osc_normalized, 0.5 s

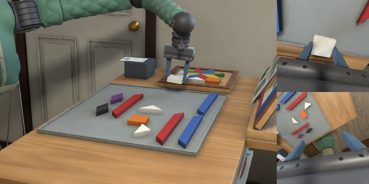R 774 -78 448, 0 0 -100, 0 -100 0, 110. L 761 433 81, -9 -4 -100, -93 -37 10, 56. Camera 1659 -901 508, -60 74 -29, 77 63 0

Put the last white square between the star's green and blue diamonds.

[0.000, 0.000, 0.000, 0.000, 0.000, 0.000, -1.00, 0.023, 0.754, 0.001, -0.011, 0.044, -0.022, 0.13]
